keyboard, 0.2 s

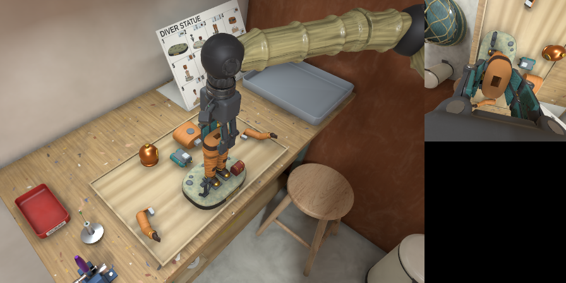R 31 531 514, 1 100 0, -72 1 69, 50. Base. Camera 725, 2 73 69, 100 -3 0

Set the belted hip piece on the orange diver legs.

> f5 x10
